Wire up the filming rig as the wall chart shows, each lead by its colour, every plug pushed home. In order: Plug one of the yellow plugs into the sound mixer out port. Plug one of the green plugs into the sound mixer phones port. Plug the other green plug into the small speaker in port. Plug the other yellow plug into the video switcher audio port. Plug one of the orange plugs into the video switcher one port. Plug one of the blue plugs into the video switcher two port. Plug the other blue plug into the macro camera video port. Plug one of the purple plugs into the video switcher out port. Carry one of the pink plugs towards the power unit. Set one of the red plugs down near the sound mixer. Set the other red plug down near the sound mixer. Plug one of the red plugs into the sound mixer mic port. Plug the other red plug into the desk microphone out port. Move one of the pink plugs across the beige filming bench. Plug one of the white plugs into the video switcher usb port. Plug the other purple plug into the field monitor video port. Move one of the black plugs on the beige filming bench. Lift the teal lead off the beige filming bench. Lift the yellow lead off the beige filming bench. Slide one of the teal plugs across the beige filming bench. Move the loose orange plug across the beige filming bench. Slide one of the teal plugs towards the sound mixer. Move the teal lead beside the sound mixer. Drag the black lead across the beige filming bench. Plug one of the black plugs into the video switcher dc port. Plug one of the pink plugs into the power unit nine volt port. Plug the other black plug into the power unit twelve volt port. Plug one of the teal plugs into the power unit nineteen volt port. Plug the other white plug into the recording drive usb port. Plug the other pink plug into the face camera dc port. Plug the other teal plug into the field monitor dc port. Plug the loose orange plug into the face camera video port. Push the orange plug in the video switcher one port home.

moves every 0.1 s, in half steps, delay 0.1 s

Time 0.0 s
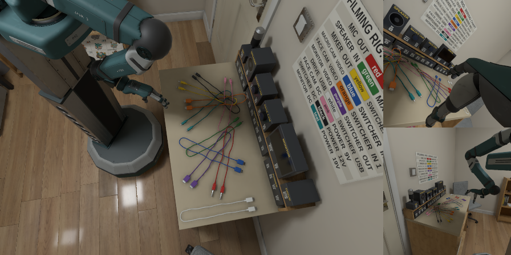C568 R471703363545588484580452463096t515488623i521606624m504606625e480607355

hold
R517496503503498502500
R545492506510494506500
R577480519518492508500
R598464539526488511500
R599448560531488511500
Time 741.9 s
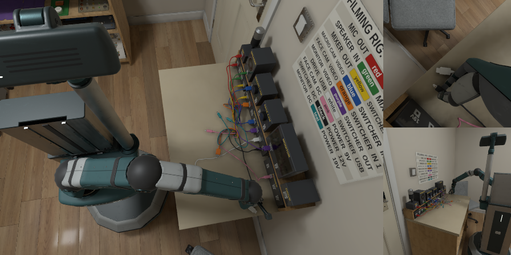C568 R579739268577563513440577478000t515536624i516556626m507545563e475647279

R489498503486456492500
R486496504480442491500
R484496504475434488500t501512496i502487495
R483496506472430488500
R483496509469430489500t502515495i503485494
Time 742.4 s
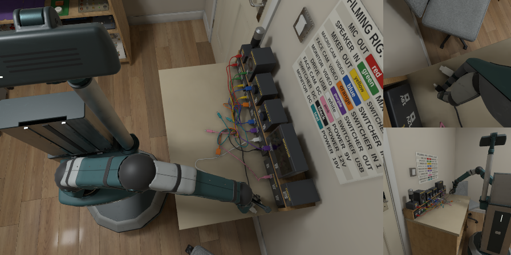C568 R576739270570561537465575443000t516535624i516556625m507545563e472642278

R485496510468432488500t502518493i504482492
R486498508465434484500t501516495i503485494
R484500507463436481500t501515495
R484502507461440480500t501512496i497488495
R484502507458442477500t502515495i500485494
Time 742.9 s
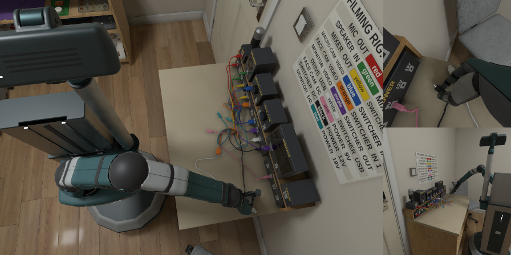C568 R571739272551567554518553417000t516535624i518556625m507545563e467637278

R483504509455442478500t502518493i502483492
R482502510452444479500t501516494i502485494
R484506511454450480500t500518493i503483492
R488512512458460480500t500521492i504480491
R493520512472474481500t499523490i504478489
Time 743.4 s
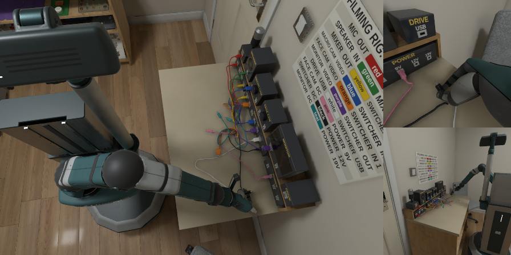C568 R567740274540580546564511424000t518536624i516556625m507545563e464634279

R497524510493496480500t499525489i505475488
R500524507514512476500
R500518507528520468500
R500512507531522463500t498524490
R503506506529518466500
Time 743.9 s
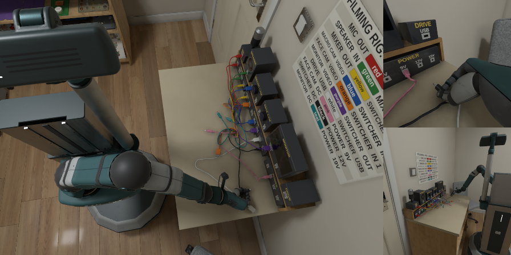C568 R567744276559567546563498422000t519537624i516556625m507545563e468638279

R506500506528514477500
R511492504527512497500
R519488504532514516500
R527486502539520532500t498521491i505476488
R530486501544526540500t498524490i505474487
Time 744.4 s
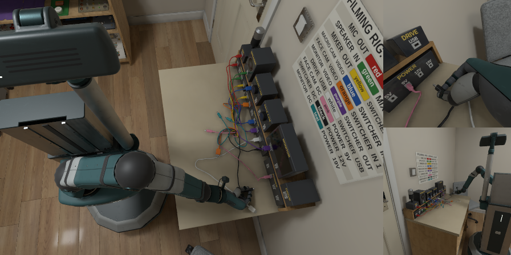C568 R571742278569551552551517416000t518537624i516556625m507545563e470640279

R530486501543530541500
R525488501537530540500
R521488500530526536500
R514490499520520526500
R507496500511510513500
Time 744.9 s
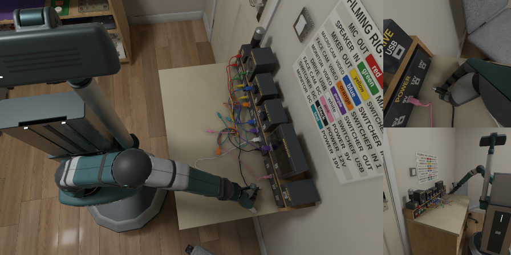C568 R577739278563556553517557420000t512537623i517556625m507545563e468638281

Rt506524490
Rt506518493i503479490
R499500497500500500500t506511497i502487495m500500499
Rt506509497i501489495
R500500500
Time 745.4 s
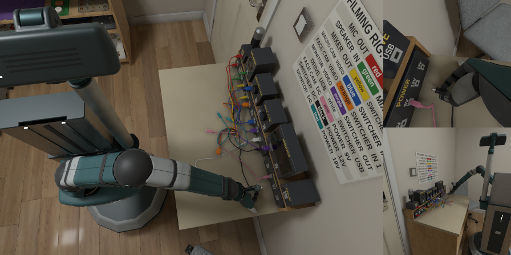C568 R578739278563557553513560421000t513536624i518556625m507545562e469639281

Rt504511497
hold
hold
hold
hold
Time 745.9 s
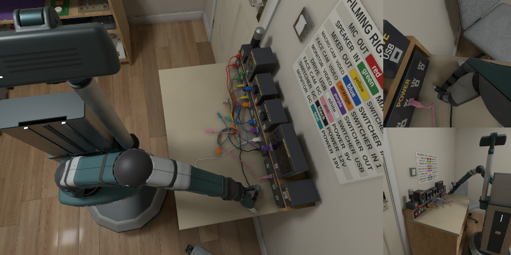C568 R578739278563557553513560421000t515535624i517556625m507545562e469639281

hold
R494500499488486493500
R489504498476472486500
R484506495465462480500
R481506496458458477500t502512496i501490497m500500501
R480504498451456476500t502515495i501487495
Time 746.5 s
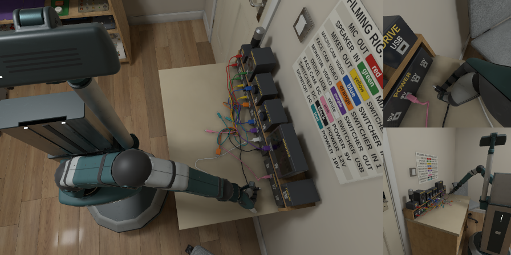C568 R576740278559560555531546417000t515535624i517556625m507545562e468638280

R479506500451460476500t502518494i502484494
R483514502460470474500t502520493i504481492
R487520502472482472500t501522491i504479490
R492522502492496474500t500524490i502475488
R496518502509506477500t500525489i497475487
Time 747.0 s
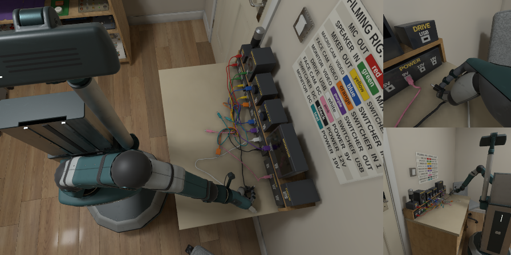C568 R571742277558566548562503421000t518536624i524555625m507545563e469639279

R496512502511506485500t502525489
Ri504475488
hold
hold
Rt501513496i502487495
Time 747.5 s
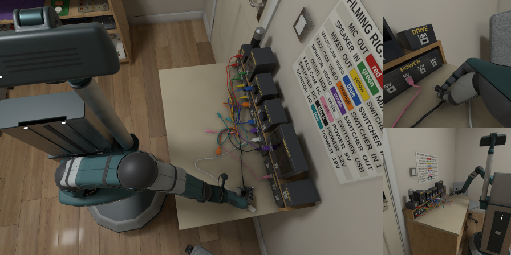C568 R571744278566558548560499420000t517537624i517556625m507545563e471642279

Rt500499500i500499500
Rt500498500i500502500
Rt499498500
hold
hold
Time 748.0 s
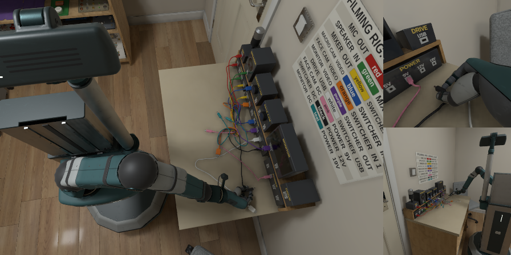C568 R571744278566558549560500420004t518533625i516559626m507545563e471642279

hold
Rt499502499
hold
Ri500499499
Rt499502499
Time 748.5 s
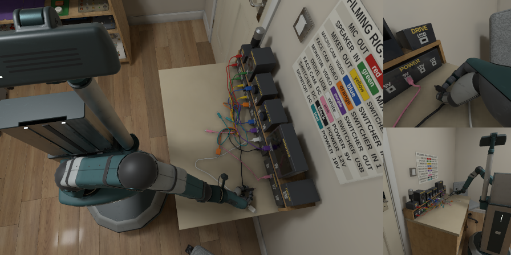C568 R571744278566558549560500420004t517533624i516559626m507545563e471642279

hold
hold
Rt498502500m499499511
Rt498506499i500495499m499499509
Rt499510497i501491497m500500504
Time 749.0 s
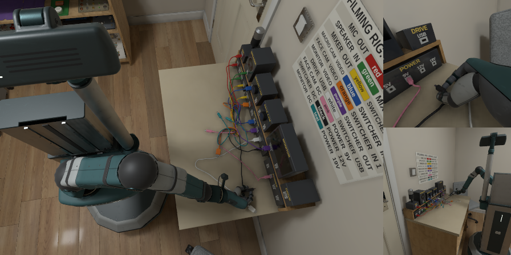C568 R571744278566558549560500420004t517533624i516560625m507544565e471642279

Rm500500497
Ri501493498
Rt500507498i501495498m500500497
Ri501495499m500500497
Rt500505499i501495499m500500497
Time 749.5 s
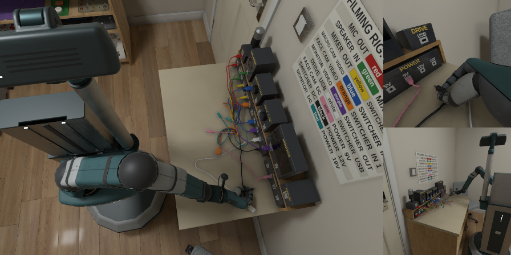C568 R571744278566558549560500420001t516535624i516558625m506544568e471642279

Ri500496499m500500497
Rt500504499i500497499m500501498
Rt500503499i500498499m500501500
Rt500502500i500499500m500500502
Ri500499500m500499504
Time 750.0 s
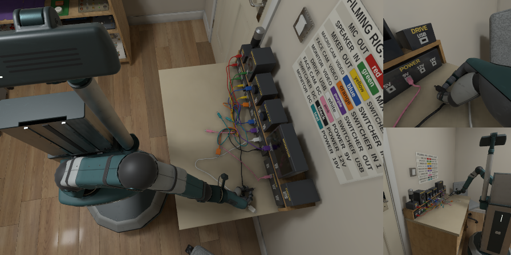C568 R571744278566558549560500420003t516534624i516558625m506545564e471642279

Rt500502500i500499500m500499504
Rt500501500i500499500m500500504
Rm500500503
Ri500500499
Rt499501499m500500502
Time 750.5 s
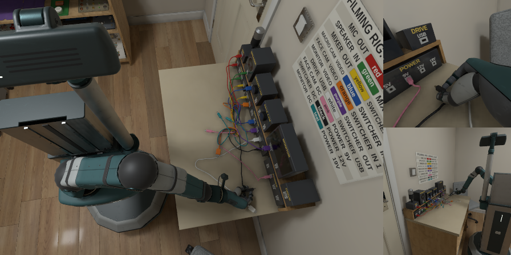C568 R571744278566558549560500420004t517533625i516559626m507544570e471642279

hold
hold
Rt499504499i500496500
Rt499508498i501493499m500500498
Rt500511497i502490497m500500497
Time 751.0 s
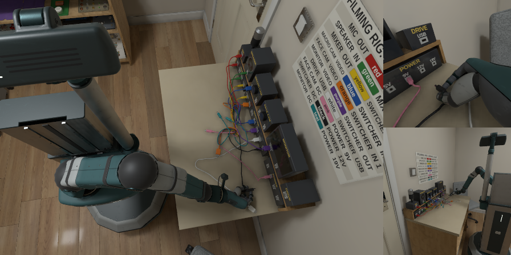C568 R571744278566558549560500420004t517533624i516559625m507544571e471642279

Rt500508498i501493498m500500497
Ri501494498m500500497
Rt501514495i502488495m500500497
Rt502522491i504480491m500500497
Rt502524491i504479491m500500497
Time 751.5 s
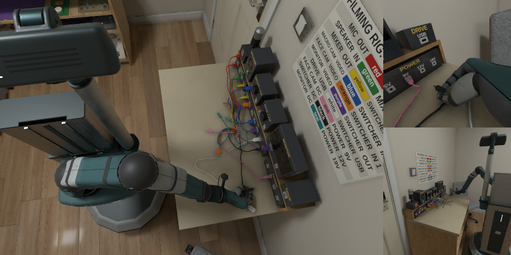C568 R571744278566558549560500420001t517535624i516557625m507544567e471642279

Rt501518494i500484494m500500497
Rt502510497i497492497m500501498
R500498500t503509497i502492497m500501498
R506488501503500499500
R513476501506502501500
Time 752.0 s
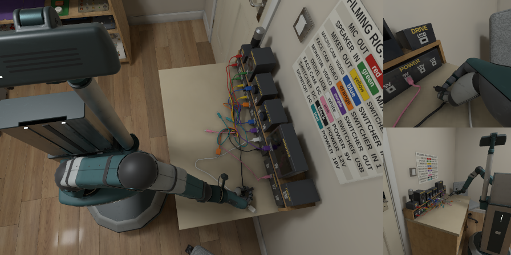C568 R571744278566558549560500420001t516536624i516558625m507545563e471642279

R521476500518508506500
R523488500531516511500
R526498499539522516500t501512496i501489496
R525500501541524517500t501514495i501487495
R525500501541526517500t501516494i502484494
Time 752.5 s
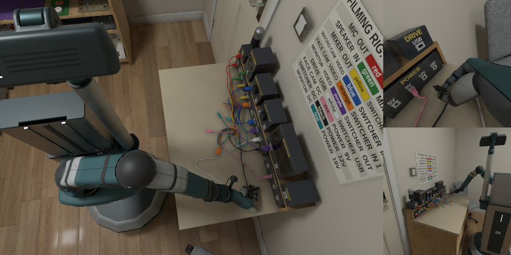C568 R576740278567552553550520416001t517536624i516558625m507545562e470641280

R525500501539528516500t502519493i503482493
R523500500535526516500t503521492i504480491
R519500499527522513500t504522491i504479490
R512498500517514507500i504481491
hold
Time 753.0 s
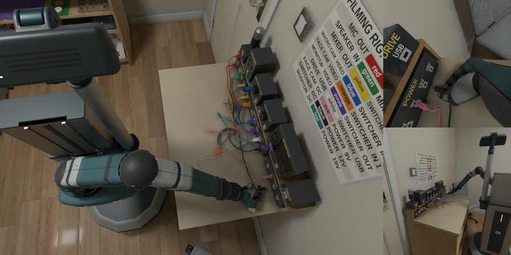C568 R583740279572544553526553420000t517537623i516556624m507545562e472642281

Rt502516494i503485494
Rt501508497i502492497
Ri501492497
hold
hold
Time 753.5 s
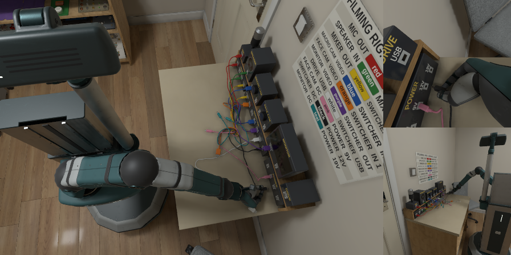C568 R583740279573544552523556420000t517536624i516557625m507545562e472643281

hold
hold
R509500501497496510500
R515498502493490519500
R520496502492488521500
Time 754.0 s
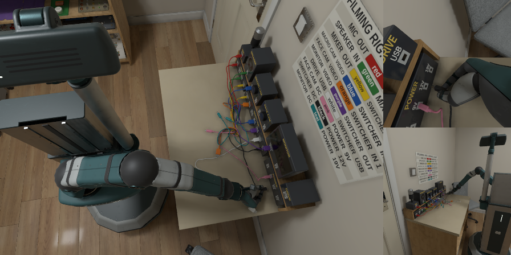C568 R584740279572546553523556420000t517536623i516557625m507545562e472643281

R515496502493490519500
R509496501496494511500
Rt500508498
R500500500
hold
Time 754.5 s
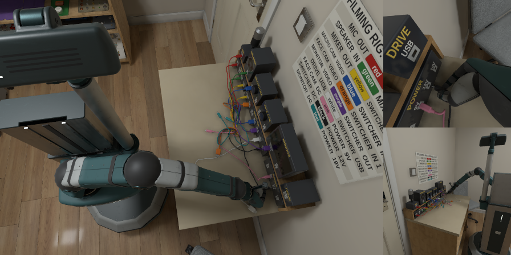C568 R587740279561557555521555419000t517536624i516557625m507545562e474645281

hold
hold
R506498501496496502500
R512498500494492506500
R513500501
R512500500
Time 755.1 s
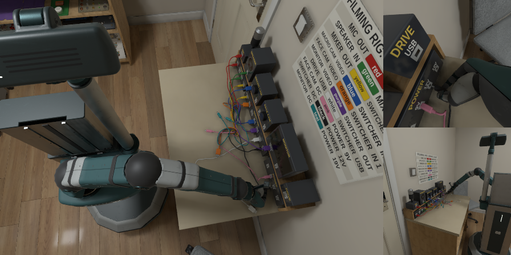C568 R588740280559559555523553419000t517536624i516557625m507545562e475646281

R511498502
R509498501
R506500501
Rt501511496i502489496
Rt501514495i502487495
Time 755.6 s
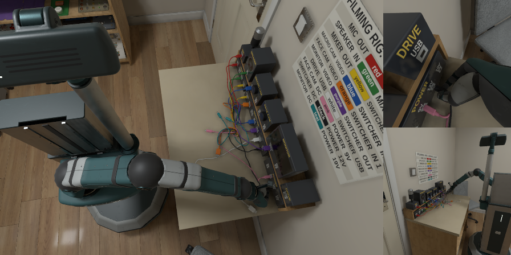C568 R590740280558560555523553419000t517536624i516557625m507545562e476648281

Rt502516494i503485494
Rt502518493i503482493
Rt503521491i504479491
R500498500
R498500499t502521491
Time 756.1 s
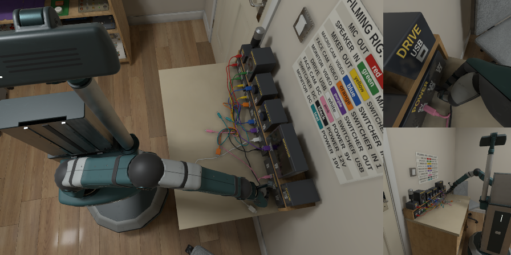C568 R590740280558560555523553419000t517537623i516557625m507545562e476648281

R494500499
R489500498t501518493i503481492
R488498497t501511497i502488496
R489498498t500508498i501491497
R494498499
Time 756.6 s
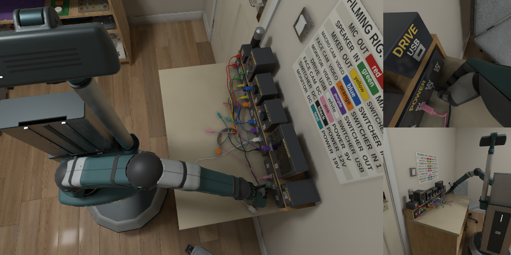C568 R588740279558560555523553418000t517537624i516557625m507545562e475647281

R496500500
hold
hold
hold
R503496499500498504500
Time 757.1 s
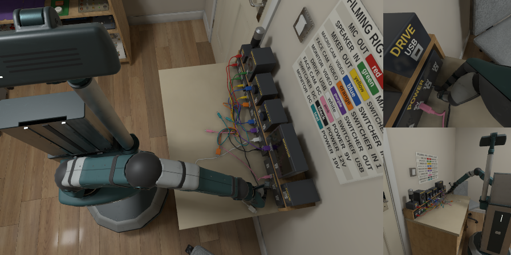C568 R587740279558560555523553418000t517536624i516557625m507545562e474646281

R506494501499498509500
R509494501
R509498501
R509500501
R509500501
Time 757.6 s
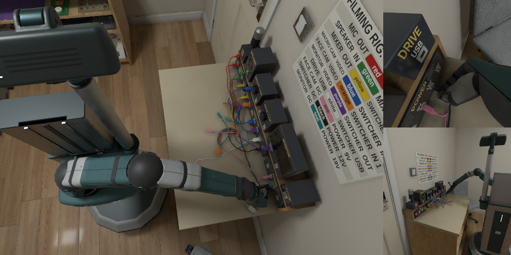C568 R589739279555562556521554418000t517536624i516557625m507545562e475647281

R506500501
Rt501511496i502490496
Rt501513495i502488495
Rt502516494i503485494
Rt502518493i503483493
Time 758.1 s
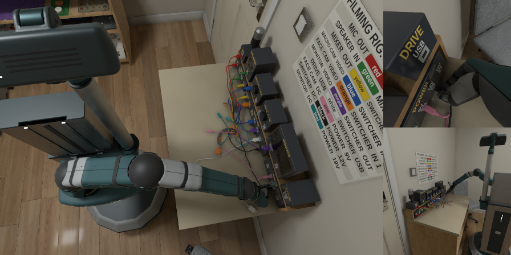C568 R590739280555562556521554419000t517536624i516557625m507545562e476648281

Rt503521491i504480491
R500498500t503522491i504479491
R498498499
R494498499t502521491
R489498498t501515494i503485494
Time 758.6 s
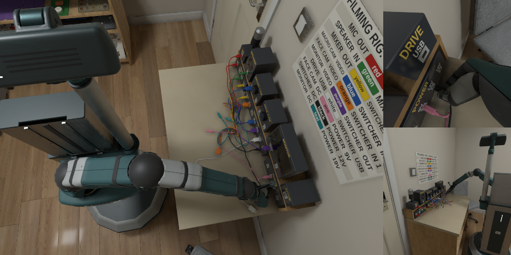C568 R590739280555562556521554419000t518537624i516557625m507545562e476648281

R488498497t500508497i502492497
R488500497
hold
Ri501491497
hold
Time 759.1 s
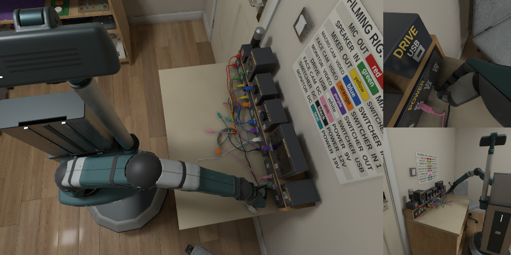C568 R587739279555562555521554418000t517536624i517557625m507545562e475646280

hold
R503502502498498503500
R508504502499496506500
R510502503499498506500
R509500501
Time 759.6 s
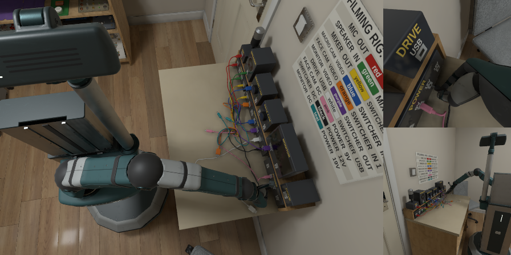C568 R589740279553564556521554418000t517536623i516557625m507545562e475647281

R509498501
R509500501
hold
R504500500t501510497i502490496
Rt501513496i502487495
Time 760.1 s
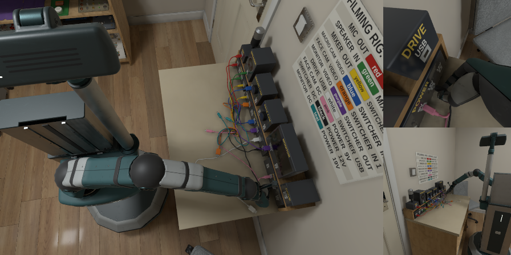C568 R590740280552565556521554418000t517536623i516557625m507545562e477649281

Rt501515495i502485494
Rt502518494i503483493
Rt503523491i504478490
R508500502500498500500t504527488i505474487
R513498505i504473486
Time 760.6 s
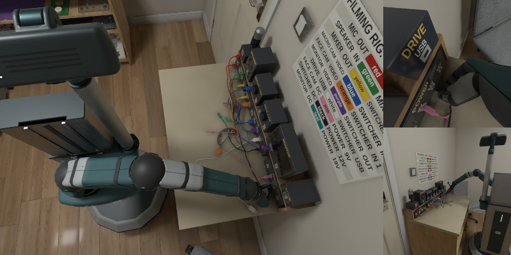C568 R590740280552565556521554418000t517537624i517557625m507545562e477650281

R517498507t504527487
R519496507t504527488
hold
hold
R509498505
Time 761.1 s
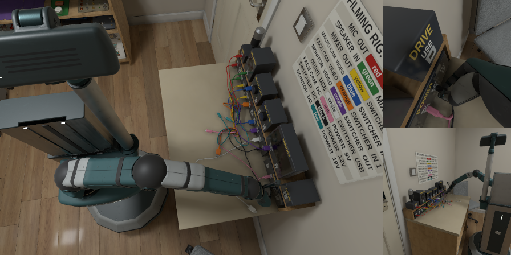C568 R592740280551565556521554419000t516537623i516557625m507545562e478652281

hold
Rt504520492i504479491
R507498504t501507498i501493498
R503498502t500499500i500501500
R502498501500500500500t500497500i500503500
R496496500t500495500i500503500
R483488497
R473476496i500501499
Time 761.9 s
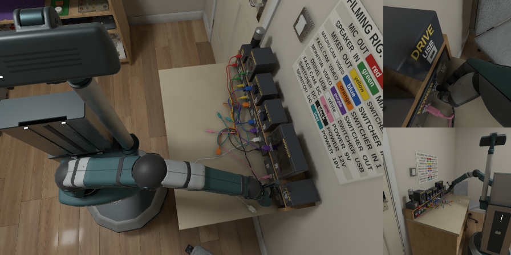C568 R592739281551565556521554419004t515535623i516561625m507545562e478651281

R462472494500502500500
R452470495
R432464493500502500500t500498500m500499503
R413456491500502500500i499501501m500499504
R400448488500504500500t500498501m500499508
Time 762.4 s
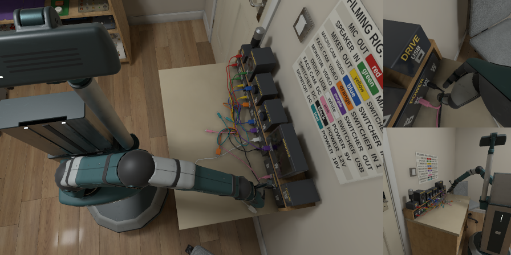C568 R581732279552565556520554418007t515532624i516562624m507545563e469639281

R399448490i500501501
R414458492501502503500
R434468494501502503500m499500502
R464482498m499500502
R487494499m500500502
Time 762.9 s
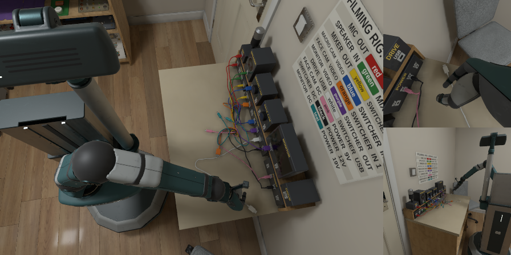C568 R558721276554564554518554418009t515530624i516564626m507544571e450623281

Rm500500502
Rm500500502
B499500500
R500500500500500500500 B492500500
B478500500
